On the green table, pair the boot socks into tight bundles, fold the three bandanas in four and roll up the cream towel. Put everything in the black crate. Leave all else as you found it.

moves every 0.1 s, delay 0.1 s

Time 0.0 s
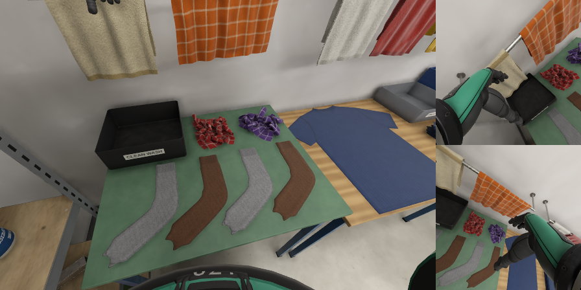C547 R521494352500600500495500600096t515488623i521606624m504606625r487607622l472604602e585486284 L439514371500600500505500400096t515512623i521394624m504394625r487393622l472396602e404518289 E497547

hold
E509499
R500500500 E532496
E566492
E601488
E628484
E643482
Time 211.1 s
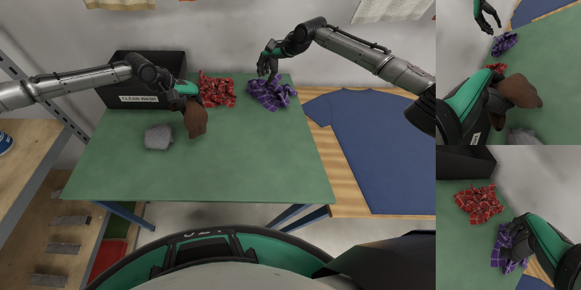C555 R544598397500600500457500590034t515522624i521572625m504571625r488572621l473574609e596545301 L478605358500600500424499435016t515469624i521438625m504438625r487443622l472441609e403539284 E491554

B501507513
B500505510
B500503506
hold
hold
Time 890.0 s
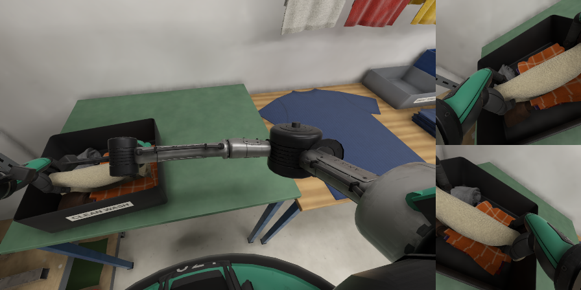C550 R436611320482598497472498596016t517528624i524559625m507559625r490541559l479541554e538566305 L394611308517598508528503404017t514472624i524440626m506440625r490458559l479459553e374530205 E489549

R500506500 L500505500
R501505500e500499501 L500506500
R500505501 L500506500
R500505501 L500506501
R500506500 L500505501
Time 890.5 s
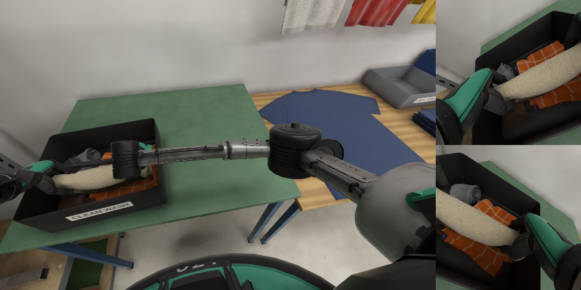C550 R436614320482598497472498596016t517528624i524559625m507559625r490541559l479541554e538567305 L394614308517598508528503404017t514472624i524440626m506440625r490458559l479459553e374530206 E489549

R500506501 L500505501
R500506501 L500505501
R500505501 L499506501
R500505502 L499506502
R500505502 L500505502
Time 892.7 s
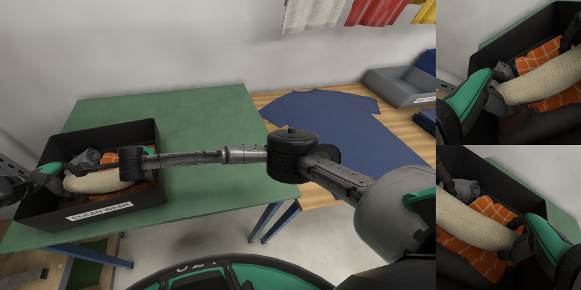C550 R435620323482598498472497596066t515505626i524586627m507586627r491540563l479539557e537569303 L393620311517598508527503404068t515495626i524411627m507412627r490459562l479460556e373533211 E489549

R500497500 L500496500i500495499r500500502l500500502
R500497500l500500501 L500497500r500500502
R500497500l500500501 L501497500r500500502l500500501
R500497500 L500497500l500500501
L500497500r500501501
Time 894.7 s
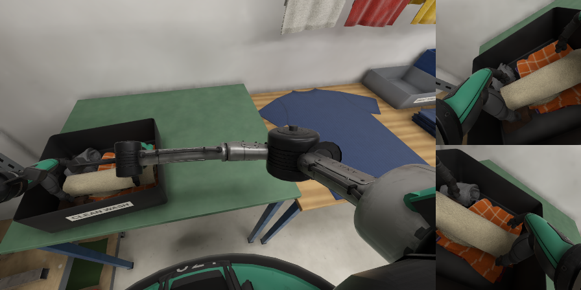C550 R435617323482598498472497596086t515496625i523597626m507597625r491540566l479539559e538568304 L393616311517598508527503404086t515503624i524402626m507402626r490460566l479461560e373532209 E489549

R501493500 L501493499
R500491501 L501491499
R500489500 L500489500
R500487499 L500487500
R500485500 L500485500
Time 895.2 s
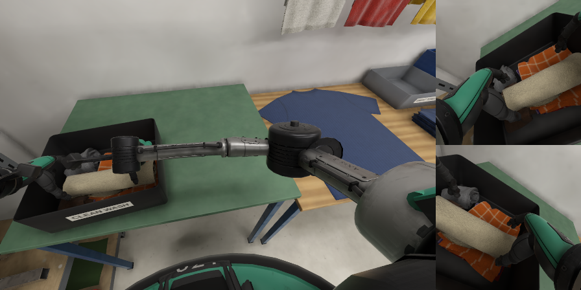C550 R435612323482598498472497596086t515496625i523597626m507597625r491540566l479539559e538566305 L393612311517598508527503404086t515503624i524402626m507402626r490460566l479461560e373531208 E489549

R500484500 L500484500
R500483500 L501483500
R500483499 L501483499
R501483498 L501484497e501499492
R501484496 L501485496e501500491
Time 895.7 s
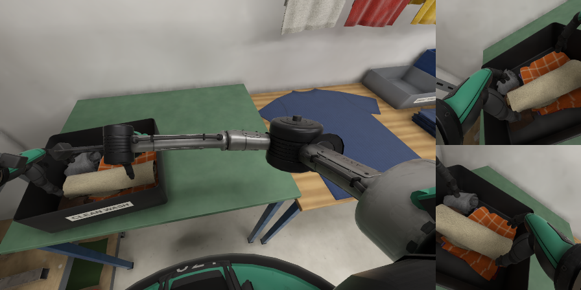C550 R435604323482598498472497596086t515496625i523597626m507597625r491540566l479539559e537563306 L393604311517598508527503404086t515503624i524402626m507402626r490460566l479461560e374529205 E489549

R502487496 L502487496
R501489495 L501488496
R501493496 L501493496499500499500
R501495496 L501495497
L501497498
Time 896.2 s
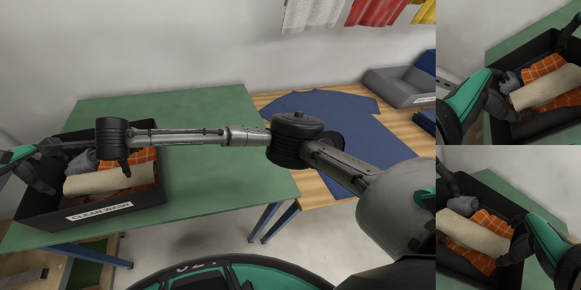C550 R436599321482598498472497596086t515496625i523597626m507597625r491540566l479539559e537562307 L394599309517598507527502404086t515503624i524402626m507402626r490460566l479461560e375529201 E489549

hold
hold
hold
R501499497t500504500i500496500m500494500 L502500497t500494500i500505500m500505500
R503499493t500510500i500490500m500489500 L504500493t500488500i500510500m500511500
R506499489499500500500t500510500i500490500m500488500e504499501 L506500489499500500500t500488500i500511500m500512500
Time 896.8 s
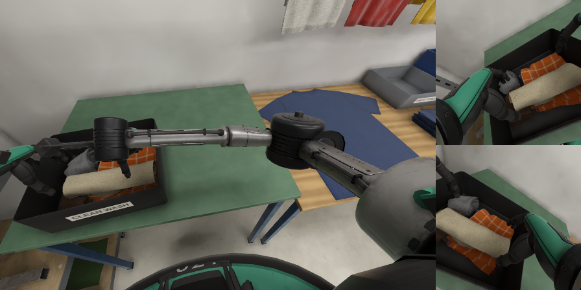C550 R436598320482598498472497596081t515499625i523595626m507594625r491540566l479539559e537562307 L395598307517598507527502404080t515500624i524406626m507405625r490460566l479461560e375528200 E489549

R508500486498500500500t500509499i500490499m500488500 L507499486498500500500t500488500i500511500m500512500
R509499484497500500500t500509500i500490500m500488500 L509499484498500500500t500489500i500511500m500512500
R510500483497500499500t500510500i500489500m500495500 L510500484498499500500t500501500i500502500m500501500
R510499483498500499500t500509500i500495500m500495500 L511500483498499499500t500496500i500501500m500502500r500500499l500500499
R510500484498500499500t500503500i500496500 L511500483497500499500t500500499i500503500m500503500r499500500l501500500
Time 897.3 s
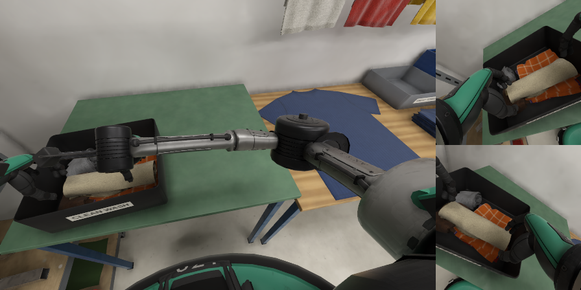C550 R441598312483598494472500596048t515514625i523577626m507578625r491540566l479539559e540563307 L399598300517598505528500404053t515487624i524419626m507419626r490460566l479461560e377527195 E489549

R510500484497500499500t500502500 L511500483t500496500i500505500
R511501484497500499500t500503500i500496500m500498500r499500499 L511501484498500500500t500496500i500505500m500504500r500500501
R512502484497500499500t500501500i500499500m499500500r499500500 L512503485497500499500t500496500i500502499m500502499r501500500
R512505485t500501500e508503500 L512505486t500499500i500502500m500501500e503501493
R510509487498500499500i500501500m500501500 L511509487498500499500t500499500i500502500m500502500
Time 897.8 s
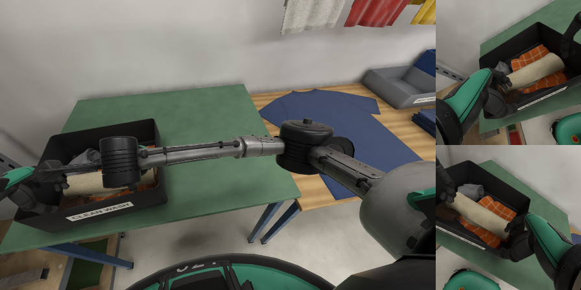C550 R446599304484598490472505596041t515518625i523574626m506575625r490540566l479539559e543565306 L404599292519598501528495404042t515482624i524424625m507425625r490460566l479461560e379525190 E489549

R508513490 L508512490498500500500i500501500m499500500
R505516493 L504516493m500499500r499500500
R502518497 L502518497i500499500m500499500
R500518499 L500518499
R500516500 L500516500
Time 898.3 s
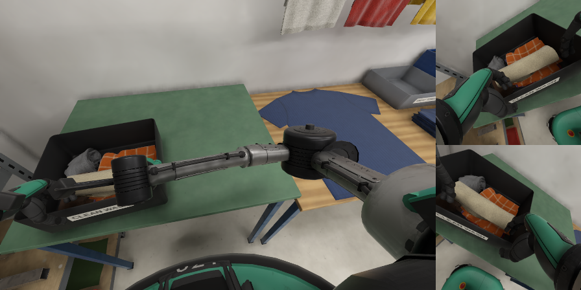C550 R449606300484598489472506596042t515518625i523575626m506576625r490540566l479539559e546568305 L407607288519598498528493404042t515481624i524425625m506425625r490460566l479461560e379525190 E489549

R501512500 L500512500
R501508500 L500508500
R500504500
hold
hold
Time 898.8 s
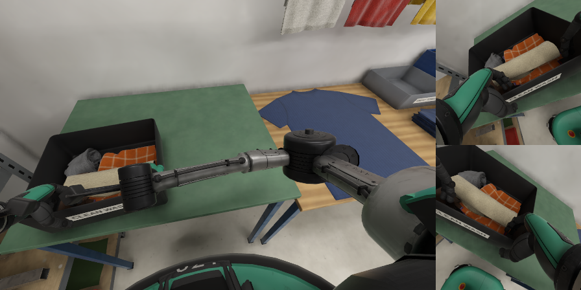C550 R449611300484598489472506596042t515518625i523575626m506576625r490540566l479539559e547570304 L407611288519598498528493404042t515481624i524425625m506425625r490460566l479461560e378526192 E489549

hold
Rt500506500i500495500m500495500 Lt500495500i500505500m500505500
hold
Rt500506500i500494500m500495500 Li500505500m500505500
Rt500505500i500494500m500495500 Lt500496500i500505500m500505500
Rt500505500i500494500m500495500 Li500505500m500505500
Rt500505500i500494500m500495500 Lt500496500i500505500m500505500
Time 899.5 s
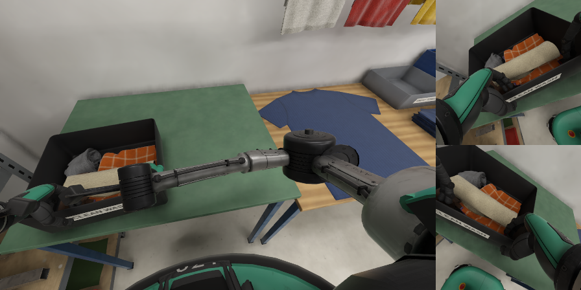C550 R449611300484598489472506596028t515525625i523568626m506570625r490540566l479539559e547570304 L407611288519598498528493404031t515476624i524431625m506431625r490460566l479461560e378526192 E489549

Rt500505500i500494500m500495500 Lt500496500i500505500m500505500
Rt500505500i500494500m500495500 Lt500496500i500505500m500505500
Rt500505500i500494500m500495500 Lt500496500i500505500m500505500
Rt500505500i500494500m500495500 Lt500496500i500506500m500505500
Rt500506500i500494500m500495500 Lt500496500i500506500m500505500
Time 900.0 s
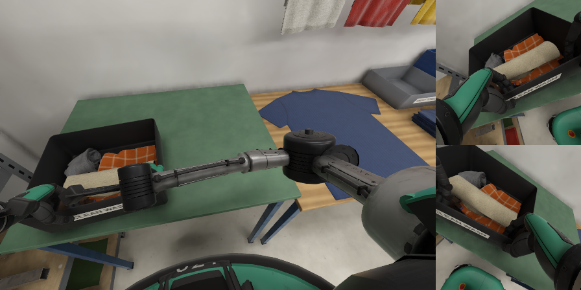C550 R449611300484598489472506596012t515533625i523559626m506562625r490540566l479539559e547570304 L407611288519598498528493404017t515471624i524439626m506439625r490460566l479461560e378526192 E489549

Rt500502500i500493500m500495500 Lt500496500i500506500m500505500
Rt500500499m500494499 Lt500495500i500506500m500505500
Rm500494500 Lt500495500i500505500m500505500
Rt500506498i500497498m500499499 Lt499495500m500505500
Rt501515496i498494497m499497498r500501498l500501498 Lt499495500i499501499m500501499
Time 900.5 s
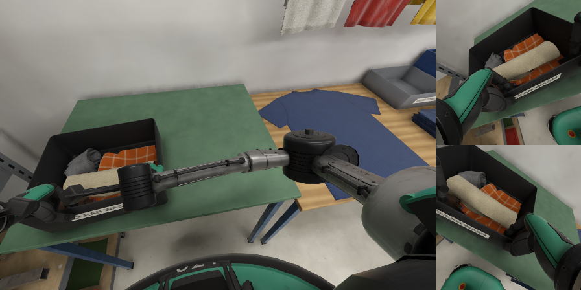C550 R449611300484598489472506596003t515534625i524551626m506553625r490540566l479539559e547570304 L407611288519598499528493404003t516464624i524447626m506446626r490460566l479461560e378526192 E489549

Rt502522493i497491496m499494496r500500497l501500497 Lt500496499i499504499m500503499
Rt502523491i497489496m499493496l501500497 Lt501489495i498508497m499506496r500499498l500500498
Rt502521492i497488495r500500497l501501497 Lt502482492i497513495m499511494r500500497l500500497
Rr500500497l501500498 Lt502480492i496513495m499512494
Rl500500498 Li496512495m499510495r500500497l501500497
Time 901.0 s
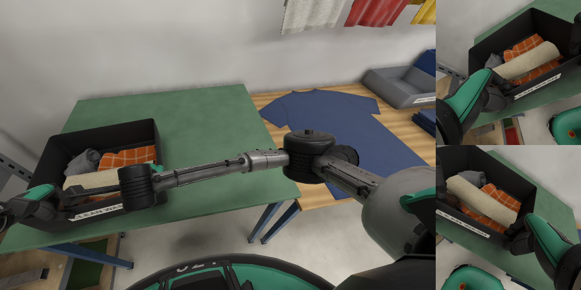C550 R449611300484598489472506596000t515538624i524550626m505551624r490540563l479539556e547570304 L407611288519598499528493404000t515462624i524449626m506448625r490460564l479461558e378526192 E489549

Rr500501497l500500498 Lr500500497
Ll501499498
Rr500501497l500501498 Lt503480492r500499497l500499498
hold
Lr500499497l500500498
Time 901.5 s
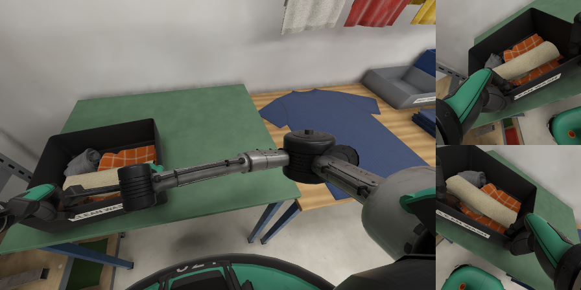C550 R449611300484598489472506596000t515538624i523550625m505551623r490541559l479540553e547570304 L407611288519598499528493404000t515461624i523449626m506448625r490460560l479460554e378526192 E489549

Rr500501499l500501499
Lr500499498l500499498
hold
Rr500501499l500501499
Lr500499499l500499499
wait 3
R499500503 L499500503
R497499507 L497500507
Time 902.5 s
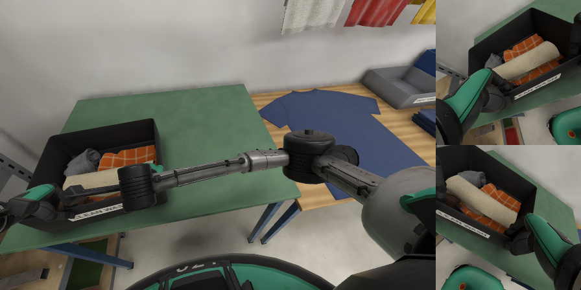C550 R449611300484598489472506596000t515538624i523550625m505551623r490542556l478542551e547570304 L407611288519598499528493404000t515461624i523449626m506448625r490458556l478458551e378526192 E489549

R495499512499500500500 L494500512500501500500
R493500514e497495503 L492500516
R492500516e496494504 L491499518
R492499517500501500500 L491499519500501500500
R492499518 L491500519
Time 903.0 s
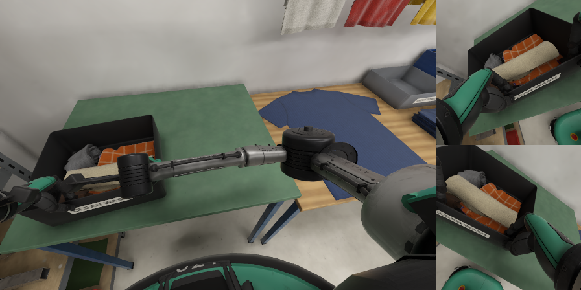C550 R446611306484598488473507596000t515538624i523550625m505551624r490542556l478542551e545569305 L405611294519598498527493404000t515462624i523449626m506449625r490458556l478458551e376528197 E489549

R492499519500501500500 L491499520500501500500
R492499519 L491499519500501500500
R492499518500501500500 L490499519
R492499518 L490499519500501500500
R492499518500501501500 L490499519
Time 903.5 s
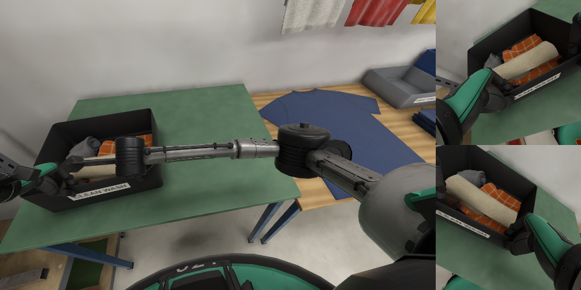C550 R442611315484598488474508596000t515538624i523550625m505551624r490542556l478542551e542567305 L400611304519598498526493404000t515462624i523449626m506449625r490458556l478458551e374530205 E489549

R492499518 L491499519501501500500
R492499518500501500500 L490499519501501500500
R492499518e491493502 L491499519
R492499518500501500500e491493502 L490499519500501500500
R491499518e491494501 L490499519
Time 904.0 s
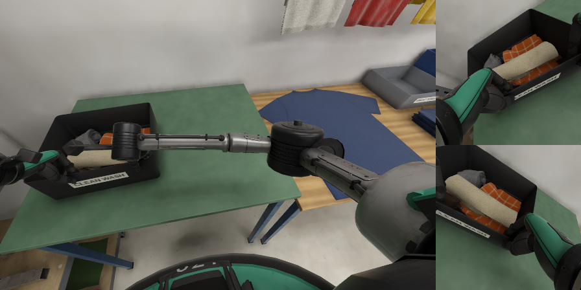C550 R438611324484598488476508597000t515538624i523550625m505551624r490542556l478542551e538565305 L395611313520598498524493403000t515462624i523449626m506449625r490458556l478458551e373533213 E489549

R491499518501501500500e490495499 L490499519500501501500
R492499518e490495499 L490499519t502480491r499499500
R492499518500501500500e490494500 L490499519500501500500
R492499518e489490502 L490499519
R492498518500501500500e489485503 L490499519500501500500
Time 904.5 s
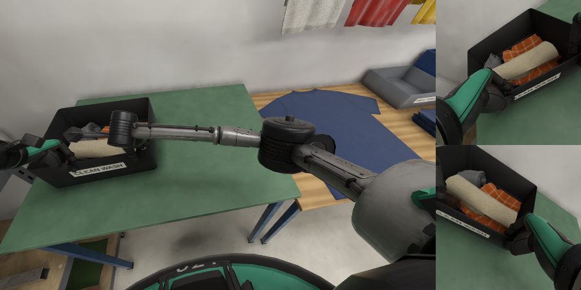C550 R433611333484598488477508597000t515538624i523550625m505551624r490542556l478542551e533562305 L390611323520598497522493403000t515462624i523449626m506449625r490457556l478458551e373535221 E489549

R492498518501501500500e488482503 L490499519
R491499518e488482502 L490499518
R491499518501501501500e487487500 L490499518t501479492m500508496
R491498519 L490499518500501500500
R491498518500501500500 L490499519
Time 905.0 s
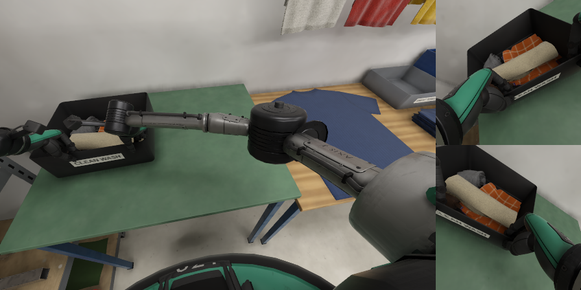C550 R428611342484598489478508597000t515538624i523550625m505552624r490542556l478542551e526555306 L386611332520598497521493403000t515462624i523449626m506449625r490457556l478458551e373537229 E489549

R492498518 L490499518
R492498516 L491499516501501501500
R493498514501501500500 L492499514
R495498511 L493499511
R497498507 L495499508500500500500
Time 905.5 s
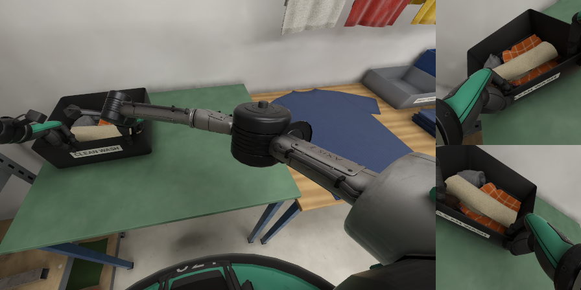C550 R424611350484598489480508598000t515538624i523550625m505552624r490542556l478542551e518553302 L381611341519598497519493402000t515462624i523449626m507449625r490457556l478458551e375539237 E489549

R499498504
hold
hold
R501499500
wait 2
B502501500
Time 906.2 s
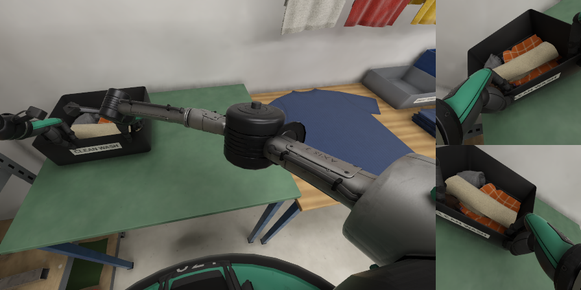C550 R422611352484598489480507598000t515538624i523550625m505552624r490542556l478542551e515552301 L380611344520598497519493402000t515462624i523449626m507449625r490457556l478458551e375540239 E489549

Lt502479491i498511495 B507503500
B515505500
B523508500
Li496510496 B530510500
B535512500
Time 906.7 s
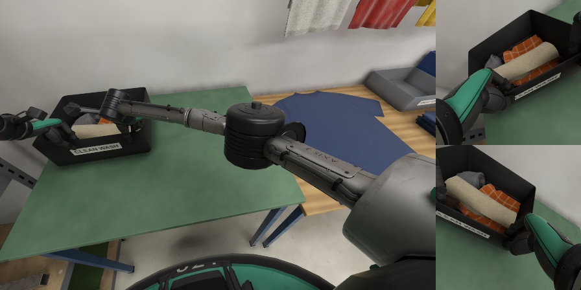C550 R422611352483598490480507598000t515538624i523550625m505552624r490542556l478542551e515552301 L379611344519598497520494402000t516462624i526449626m507449625r490457556l478458551e376540239 E489549

B537513501
B537513501
Rt501521491i497487494m500495497r499501500 B535512500
B531510500
B524509500
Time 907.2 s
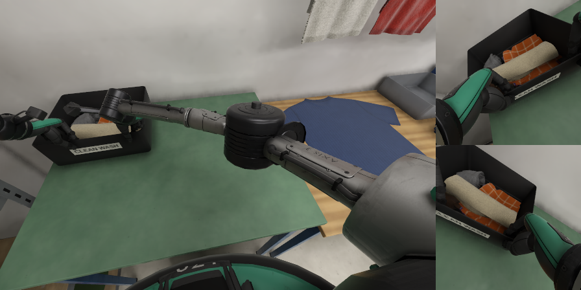C550 R423611352484598489480507598000t515538624i526550625m505552624r490543556l478542551e516552299 L380611343520598497520493402000t516461624i525449626m507449625r490457556l478458551e377540237 E489549

B517506500
B509503500
hold
hold
Ri492487494m500496498
